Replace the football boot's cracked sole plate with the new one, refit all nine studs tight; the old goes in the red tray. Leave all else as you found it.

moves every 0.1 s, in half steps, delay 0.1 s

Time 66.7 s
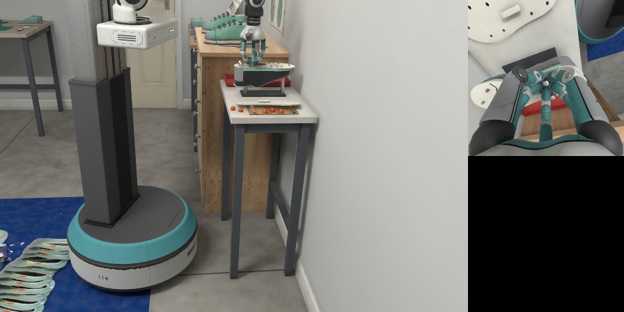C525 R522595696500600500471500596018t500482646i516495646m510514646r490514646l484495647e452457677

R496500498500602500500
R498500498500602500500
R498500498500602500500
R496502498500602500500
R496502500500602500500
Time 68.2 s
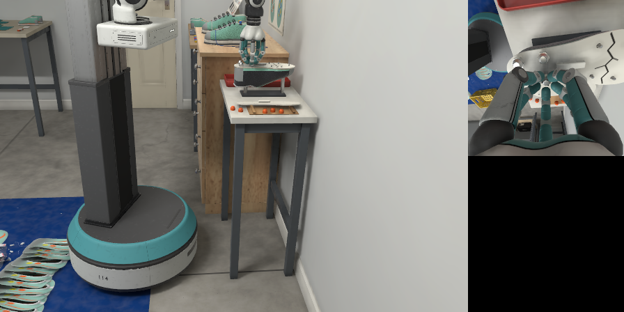C525 R522595696500600500542500409019t500482646i516495646m510514646r489514647l483494647e453457677

R496500498500602500500
R496500498500602500500
R498500498500602500500
R498500498500602500500
R496502498500602500500
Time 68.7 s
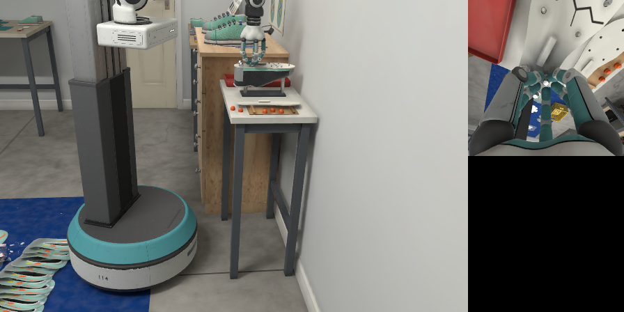C525 R522595696500600500458500409019t500482646i516495646m510514646r489514647l483494647e452457677

R496504498500592500500t500501500i498500500m499499500r502498500l503501500
R496508500500554500500i499500500r501499499l502501499
R498510500500508498500t500504498i495501497m496495497r504495497l506502497
R498506498500456498500t500501500i499500500m499499500r501498500l502501500
R496502498500416500500i499500500m500499500r500499500l501500500
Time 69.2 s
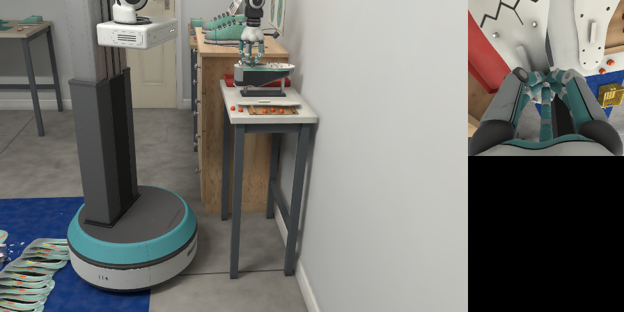C525 R522596696500600500414500450015t500484646i515495646m509513646r491512646l485495646e453458677

R496502498500398500500t500504498i493501497m497494496r504495496l507502496
R498504498500396500500
R498502498500396500500m497494497r504497497
R498502498500396500500m498495498
R498502498500396500500
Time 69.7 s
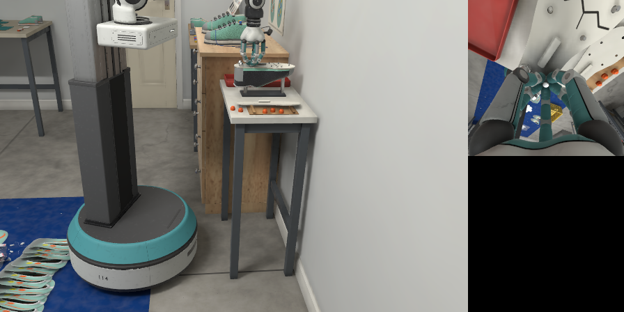C525 R522596696500600500484500401012t500485645i515496646m508511645r492510645l487495645e453458678

R496502498500396500500r503498499
R496504498500394500500
R496504498500394500500
R496504498500396500500
R496504498502396500500
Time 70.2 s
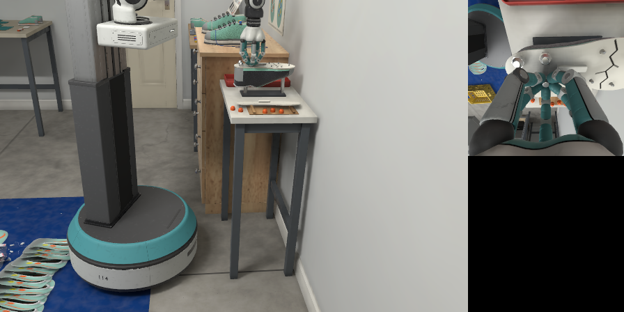C525 R522596696500600500573500431012t500485645i514496646m508511645r492511645l487495645e453458678

R496504498500396500500i492500496m499495498l504503498
R496504498500396500500
R496504498500396500500
R496504498500396500500
R496504498500396500500
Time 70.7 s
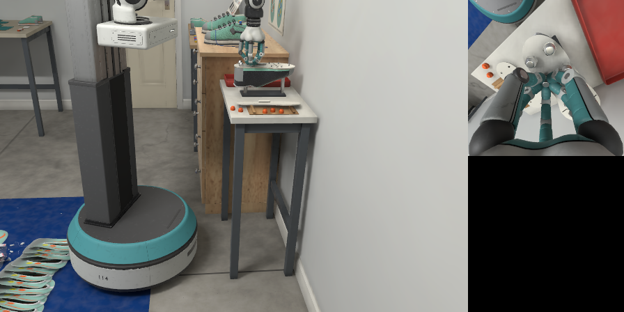C525 R522596696500600500598500521012t500485645i514496646m508511645r492511645l487496645e453458677

R496504498500396500500
R496504498500396500500l505501497
R496504498498396500500
R496504498498396500500
R496504498500396500500
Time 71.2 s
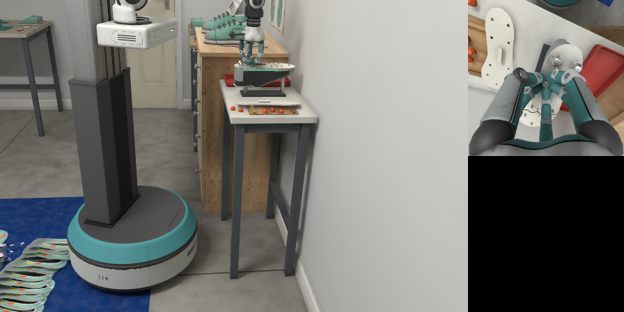C525 R522596696500600500529500596012t500485645i514495646m508511645r493511645l487496645e453458678

R496504498500396500500
R496504498500396500500
R496504498500396500500i493502496m498496497l505500498
R496504496500396500500
R498504498500396500500
